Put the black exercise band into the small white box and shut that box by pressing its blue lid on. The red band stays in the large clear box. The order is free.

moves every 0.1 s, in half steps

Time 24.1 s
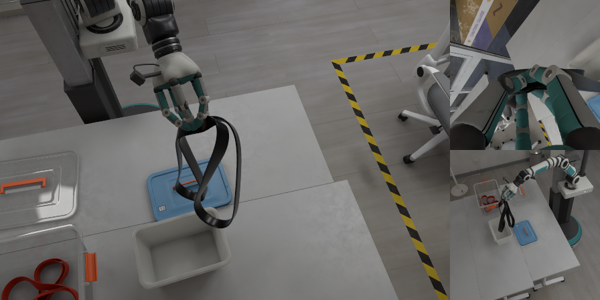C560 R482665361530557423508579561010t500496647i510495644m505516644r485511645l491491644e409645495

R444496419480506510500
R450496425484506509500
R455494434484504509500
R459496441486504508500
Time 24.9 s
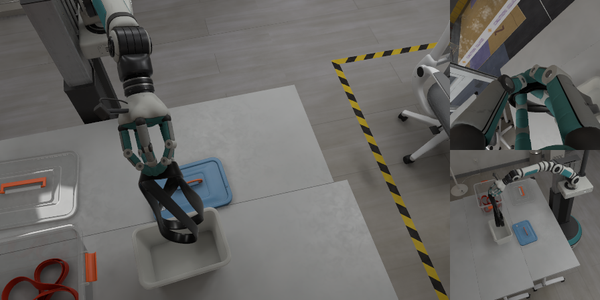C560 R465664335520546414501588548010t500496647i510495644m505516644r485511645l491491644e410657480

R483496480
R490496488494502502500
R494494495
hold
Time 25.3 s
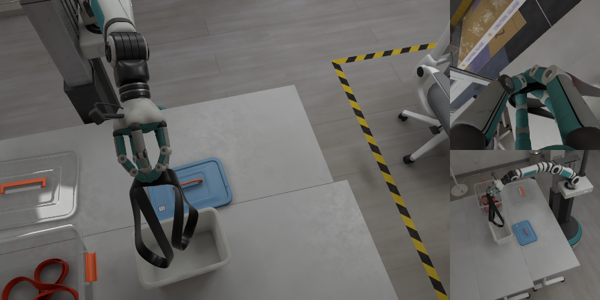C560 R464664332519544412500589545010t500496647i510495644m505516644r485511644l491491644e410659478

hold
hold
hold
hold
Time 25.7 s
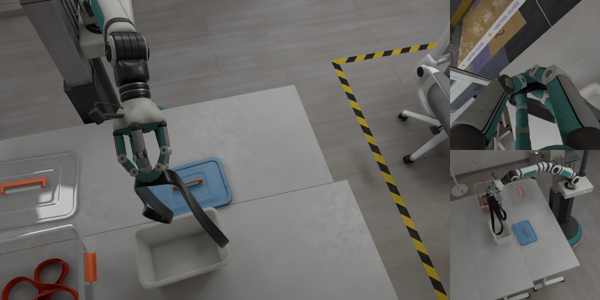C560 R464664332519544412500589545010t500496647i510495644m505516644r485511644l491491644e410659478

R499496504
hold
hold
hold
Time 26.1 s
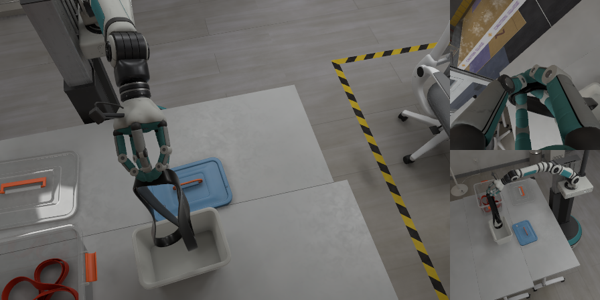C560 R464664333519544412500589545010t500496647i510495644m505516644r485511644l491491644e410659478

hold
hold
hold
hold
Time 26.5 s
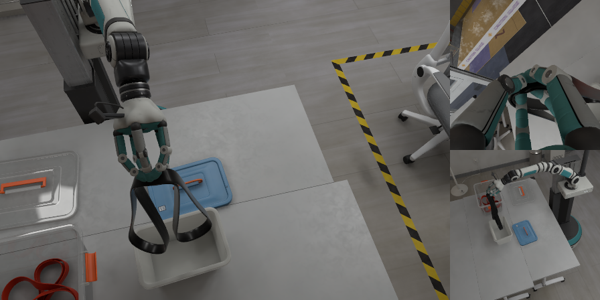C560 R464664333519544412500589545010t500496647i510495644m505516644r485511644l491491644e410659478

hold
hold
hold
hold
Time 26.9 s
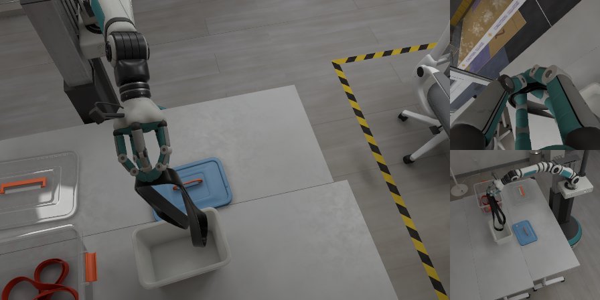C560 R464664333519544412500589545010t500496647i510495644m505516644r485511644l491491644e410659478

hold
hold
hold
hold
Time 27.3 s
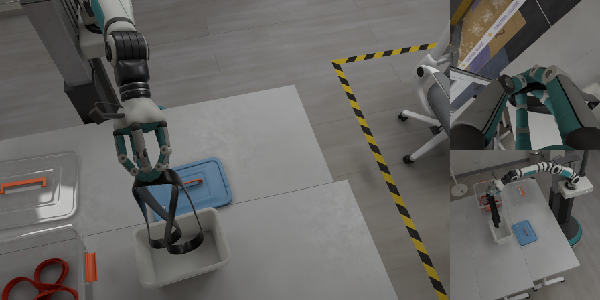C560 R464664333519544412500589545010t500496647i510495644m505516644r485511644l491491644e410659478

hold
hold
hold
hold
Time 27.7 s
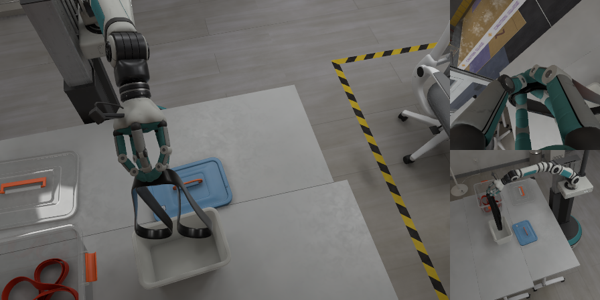C560 R464664333519544412500589545010t500496647i510495644m505516644r485511644l491491644e410659478

hold
hold
hold
hold
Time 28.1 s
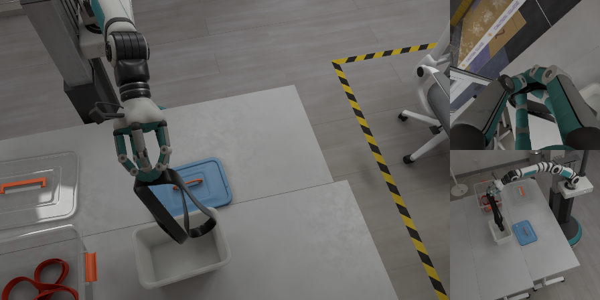C560 R464664333519544412500589545010t500496647i510495644m505516644r485511644l491491644e410659478

hold
hold
hold
hold
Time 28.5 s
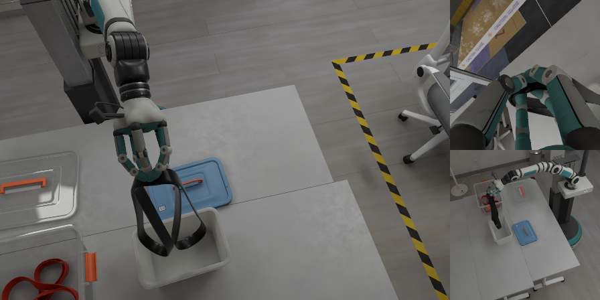C560 R464664333519544412500589545010t500496647i510495644m505516644r485511644l491491644e410659478

hold
hold
hold
hold
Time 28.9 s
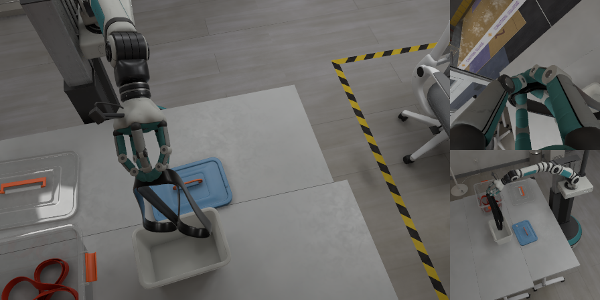C560 R464664333519544412500589545010t500496647i510495644m505516644r485511644l491491644e410659478

hold
hold
hold
hold
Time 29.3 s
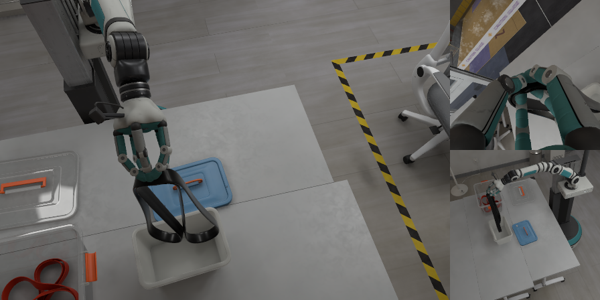C560 R464664333519544412500589545010t500496647i510495644m505516644r485511644l491491644e410659478

hold
hold
hold
hold
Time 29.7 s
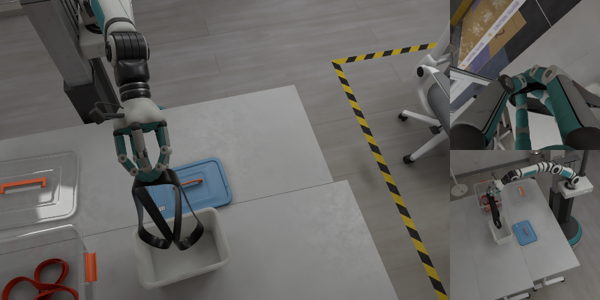C560 R464664333519544412500589545010t500496647i510495644m505516644r485511644l491491644e410659478

hold
hold
hold
hold
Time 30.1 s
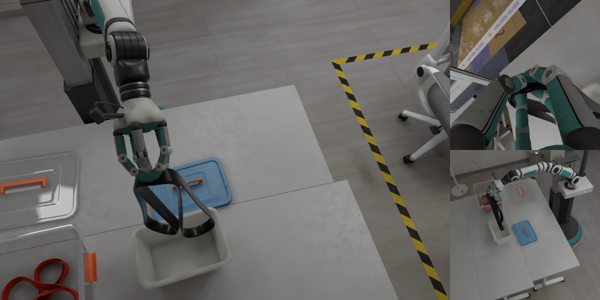C560 R464664333519544412500589545010t500496647i510495644m505516644r485511644l491491644e410659478

hold
hold
hold
hold
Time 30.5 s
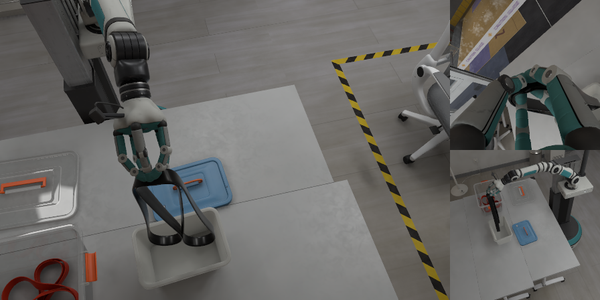C560 R464664333519544412500589545010t500496647i510495644m505516644r485511644l491491644e410659478

hold
hold
hold
hold
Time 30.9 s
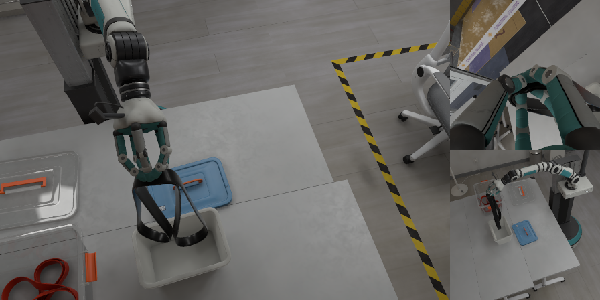C560 R464664333519544412500589545010t500496647i510495644m505516644r485511644l491491644e410659478

hold
hold
hold
hold
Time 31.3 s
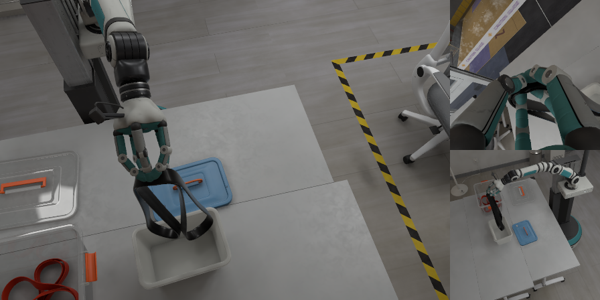C560 R464664333519544412500589545010t500496647i510495644m505516644r485511644l491491644e410659478

hold
hold
hold
hold
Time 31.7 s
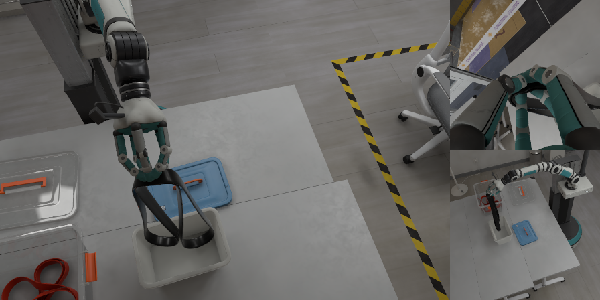C560 R464664333519544412500589545010t500496647i510495644m505516644r485511644l491491644e410659478

hold
hold
hold
hold
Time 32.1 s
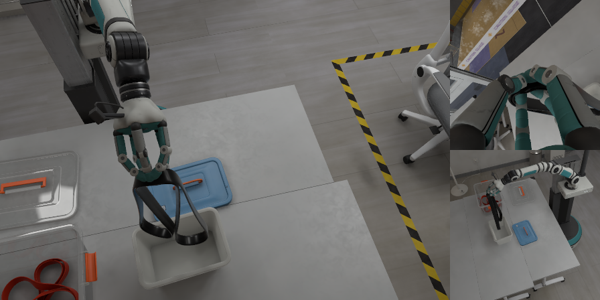C560 R464664333519544412500589545010t500496647i510495644m505516644r485511644l491491644e410659478

hold
hold
hold
hold
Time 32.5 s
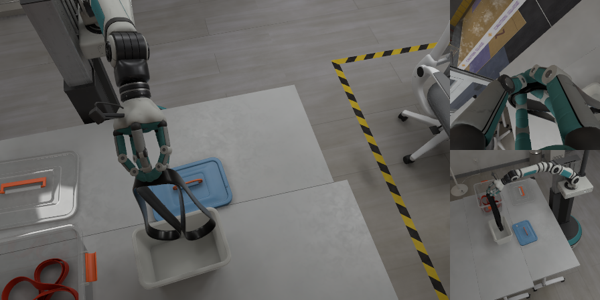C560 R464664333519544412500589545010t500496647i510495644m505516644r485511644l491491644e410659478

hold
hold
hold
hold
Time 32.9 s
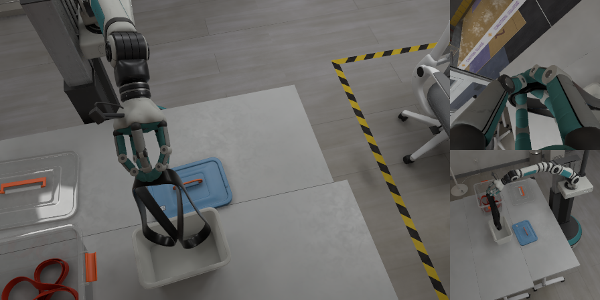C560 R464664333519544412500589545010t500496647i510495644m505516644r485511644l491491644e410659478

hold
hold
hold
hold
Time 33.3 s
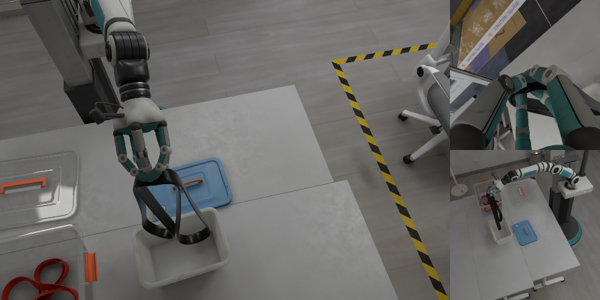C560 R464664333519544412500589545010t500496647i510495644m505516644r485511644l491491644e410659478

hold
hold
hold
R499500502
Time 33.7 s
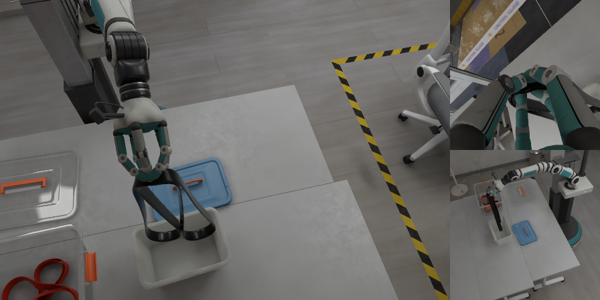C560 R464664333519544412500589545010t500496647i510495644m505516644r485511644l491491644e410659478

R499510502e501516498
R499526504e501532498
R499540504e502544499
R499548502e500544500
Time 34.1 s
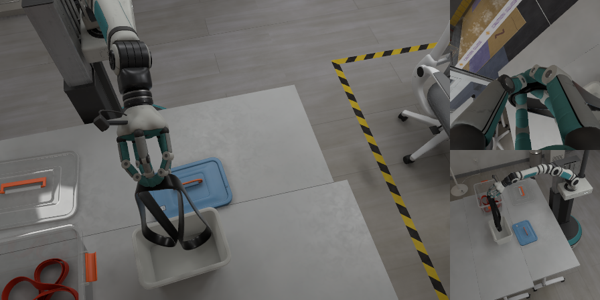C560 R464670333519545412500589545010t500496647i510495644m505516644r485511644l491491644e410664478

R499548502e500542500
R499542502e500542500
R499536504e502544499
R499538502e501546498
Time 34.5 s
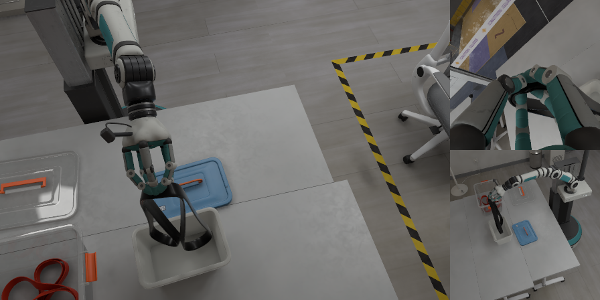C560 R464681333519544412500589545010t500496647i510495644m505516644r485511644l491491644e410673478

R499540502e501544498
R497540503e499542498
R497540503e500544500
R499536502e501548498
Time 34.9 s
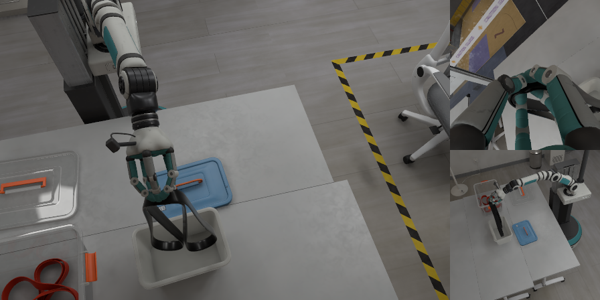C560 R464691333519544412500589545010t500496647i510495644m505516644r485511644l491491644e410682479

R499528502e503550495
R499514502e503536495
hold
R499496504
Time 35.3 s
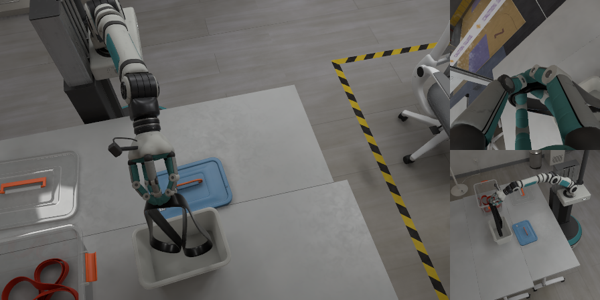C560 R464694333519544412500589545010t500496647i510495644m505516644r485511644l491491644e410689478

hold
hold
hold
hold
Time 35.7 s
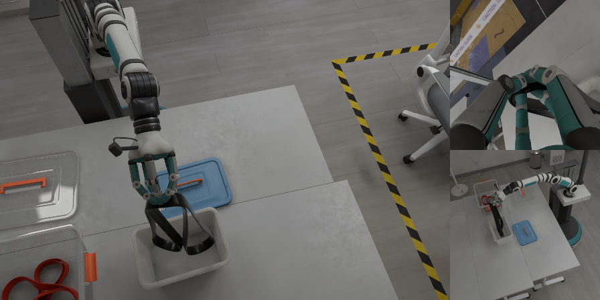C560 R464694333519544412500589545010t500496647i510495644m505516644r485511644l491491644e410689478

hold
hold
hold
R499512502502502501500
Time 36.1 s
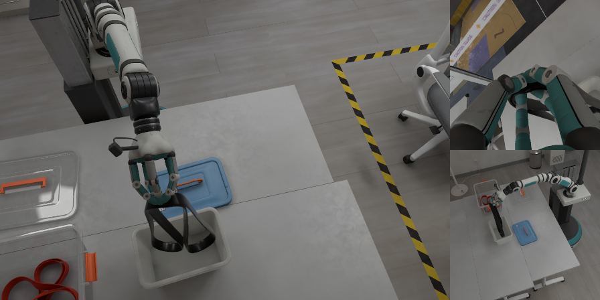C560 R464694333519545412500589545010t500496647i510495644m505516644r485511644l491491644e410689478

R498530501507500502500
R500552500512500505500
R502568501516500505500
R510582505517500507500
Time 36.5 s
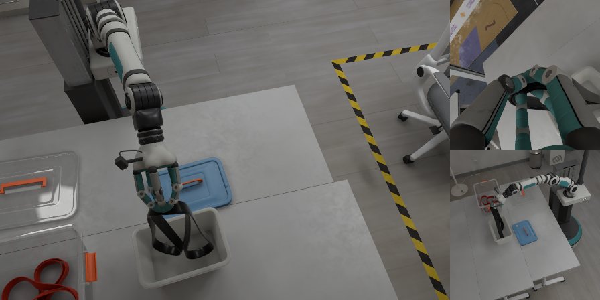C560 R464705333517553417498585553010t500496647i510495644m505516644r485511645l491491644e411692476

R515586508516500505500
R521586513514500504500
R523586514512500505500
R525586513512500505500
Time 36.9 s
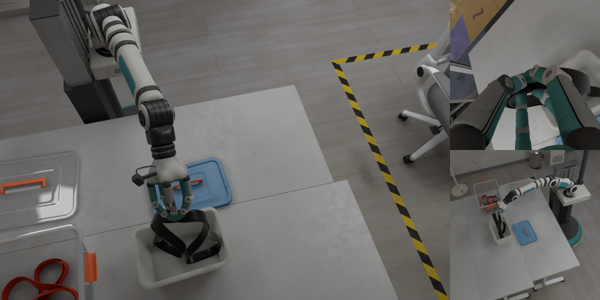C560 R469727335515563424495578563010t500496647i510496644m505516645r485511645l491491644e414695474

R522590512511500503500
R516590510511498503500
R505590509511498503500
R491588505513500502500
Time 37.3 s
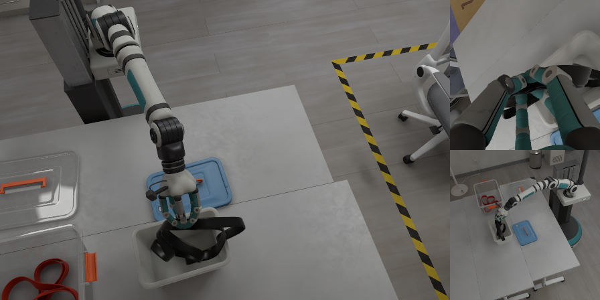C560 R472747336515569430493572569010t500496647i510496644m505516645r485511645l491491644e416699472

R478588503514500504500
R470586499514500504500
R466584498514500504500
R466580500514498504500
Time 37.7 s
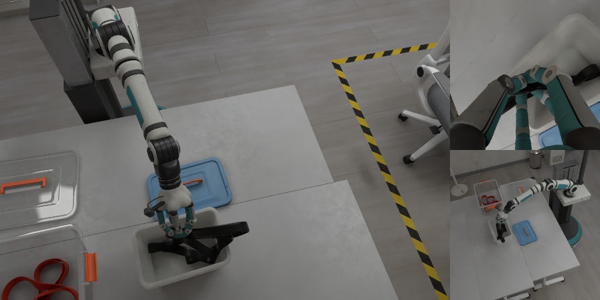C560 R466766336513577437491564576011t500496647i510496644m505517645r485511645l491492644e415704468

R470576499511498503500
R474572497511500503500
R477570499511500503500
R479562498509500503500
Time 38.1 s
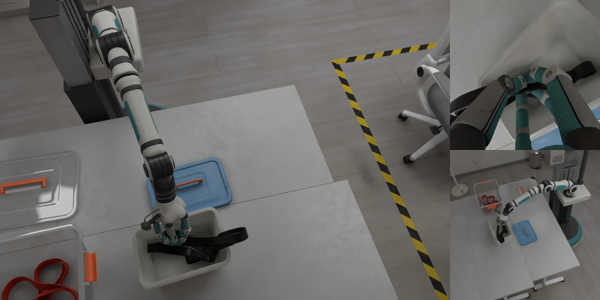C560 R461782335512582444489557581011t500496647i510496644m505517645r485512645l491492644e414711463

R479558498509500503500
R480558498509500503500
R482558497509500501500
R485558498509500501500
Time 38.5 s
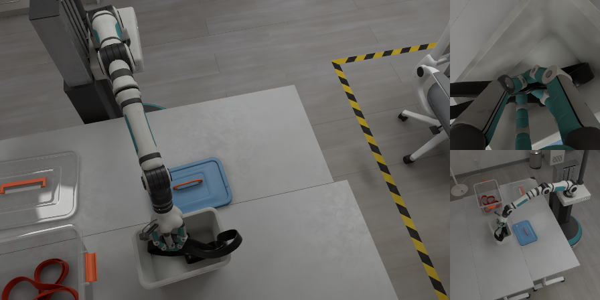C560 R457795334510586449489551585011t500496647i510496644m505517645r485512645l491492644e413719460

R485556498509498503500
R485558498509498503500
R487556498509500501500r530469466
R489546497507500502500
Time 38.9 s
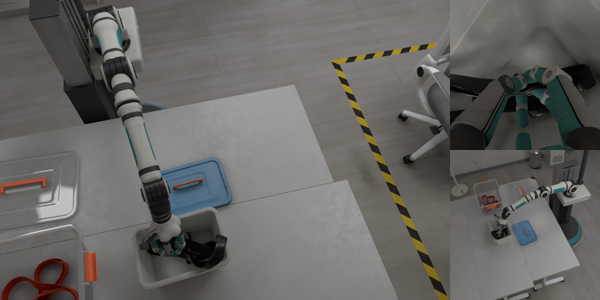C560 R454807334509589455488545588011t500497647i510496644m505517645r484512646l491492644e413730456

R491534499504500501500m481464466
R496518501
hold
hold
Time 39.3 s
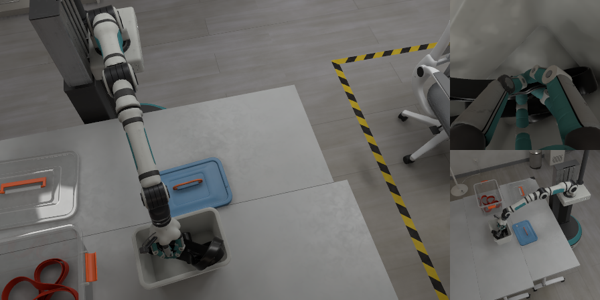C560 R453811333509590457488544589011t500497647i510496644m505517645r484512646l491492644e413736455

hold
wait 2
R495498504499498504500
R488496502499496511500
R482494501499494517500
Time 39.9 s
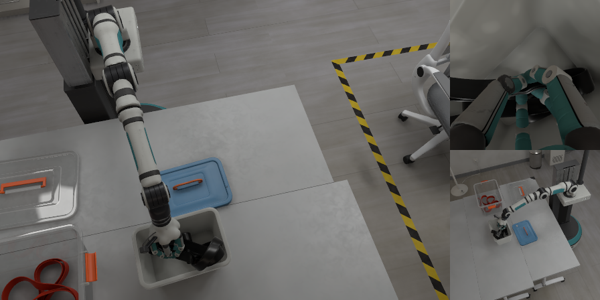C560 R452811333507590456485544588011t500497646i510496644m505517645r484512646l491492644e413736455

R477494501496492522500
R473490500496490526500
R469490501496488528500
R469494501496490528500
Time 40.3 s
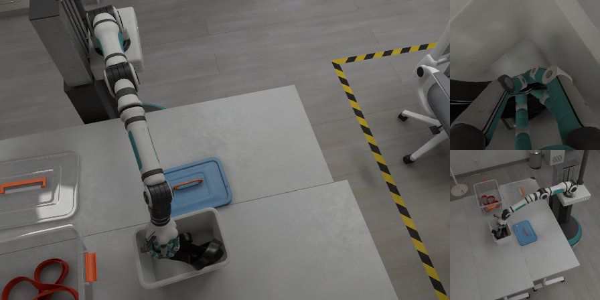C560 R446809333494589454471542586011t500497646i510496644m504517645r484512645l491492644e414735455

R475494501495492525500
R482494501497494518500
R488494502498494513500
R492496502
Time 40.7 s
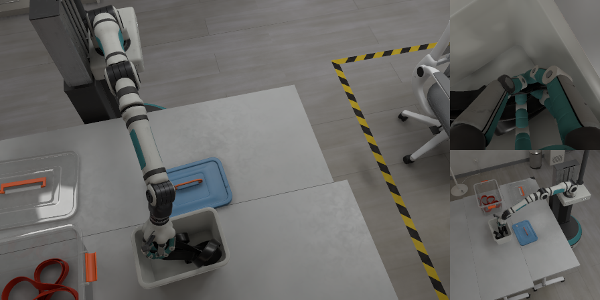C560 R442809332484586452461540583011t500497646i510497644m504517645r484511645l491492644e415735456

hold
hold
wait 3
Rt500503495i499500497m503491495r511497494l498505498
Rt500489500i508498500m510502500r501510500l491502500
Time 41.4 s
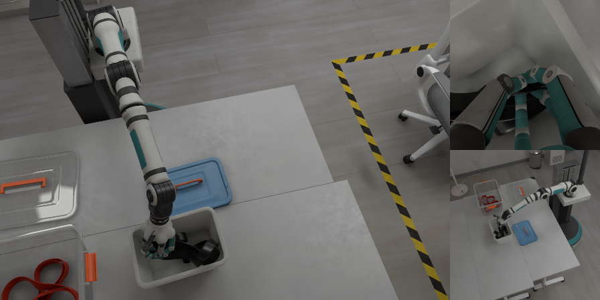C560 R442809332484586451460539583014t500495646i512496644m505517645r482512646l490491644e415734456

Rm510502500r501510500
Rt500489500i508498500m510504501r499512501l489502502
Rt500489498i510497501m510506501r495510501l488499502
Rt500488499i510496501m509508502l488497503
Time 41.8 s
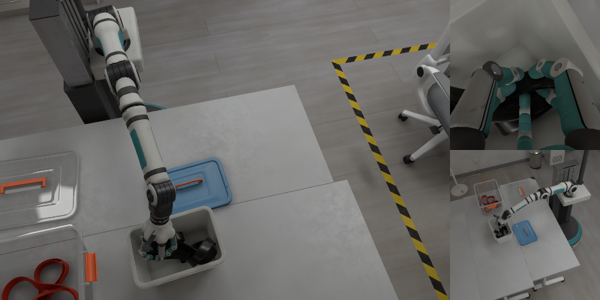C560 R442809332483586451460539583034t500482645i522493644m514521645r482525646l478493645e415734456

Rt500484501i511496502m509509502l488496503
Rt500480503i512496502l488496502
Rt500479502i512496501l488496501
Rt500479501l488496501
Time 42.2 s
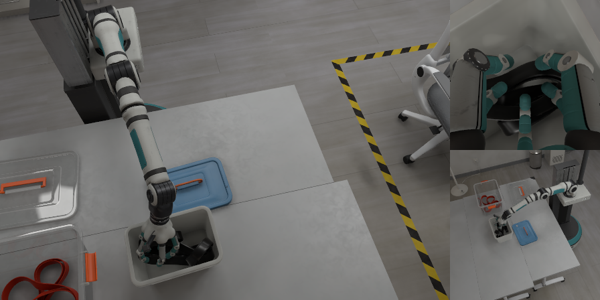C560 R442809332483586451460539583057t500459647i536488646m520528646r480528646l464488647e415734456

Rt500483499l488496500
Rl488496500
Rl488496499
Rt500498500l488496499
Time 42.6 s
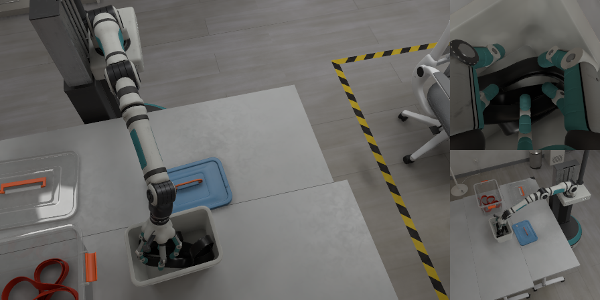C560 R442809332484586451460539583066t500445646i539487646m520528646r480528646l450484647e415734456

hold
hold
R499496502
R499484504
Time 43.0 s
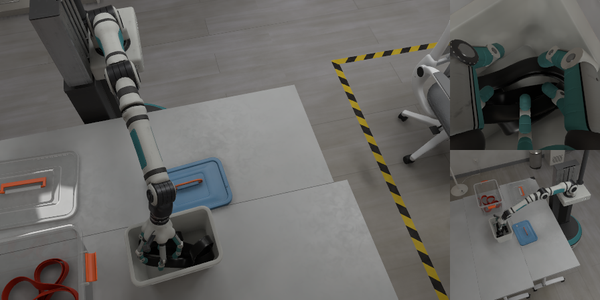C560 R442808332484586451460539583067t500445646i539487646m520528646r480528646l444482647e415734456

R500468506
R500452506
R500446508499502498500
R500436508m501501500
